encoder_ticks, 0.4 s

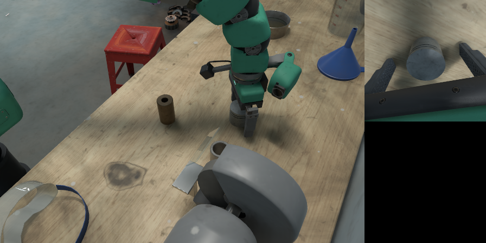R joints 57 26 2 7 -1 25 -11, 400 -633 23, 0 -1 -100, 77 64 0, 110. Torso joints 407. Camera -60 -795 550, 52 39 -75, 54 -84 -6
2697,2342,2069,2124,2039,2333,1928,110,407

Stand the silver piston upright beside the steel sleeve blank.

2697,2341,2069,2125,2038,2333,1928,70,407
